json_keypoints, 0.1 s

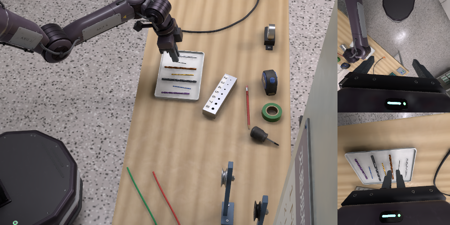R 623 -299 908, 18 -15 -97, 64 77 0, 12. L 511 -35 1275, 0 0 -100, 0 100 0, 110. Camera -47 -1363 2295, 30 51 -80, 84 -54 -3
{"right": {"points": [601.1, -281.5, 1024.3, 613.1, -311.7, 907.7, 633.5, -287.2, 907.8]}, "left": {"points": [511.5, -34.7, 1394.7, 511.4, 30.4, 1274.8, 511.2, -99.6, 1274.6]}}

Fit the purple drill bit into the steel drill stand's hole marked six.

{"right": {"points": [572.7, -323.6, 1033.5, 582.9, -353.5, 916.5, 604.4, -327.4, 916.6]}, "left": {"points": [511.2, -35.6, 1394.7, 511.2, 29.6, 1274.7, 511.1, -100.4, 1274.6]}}
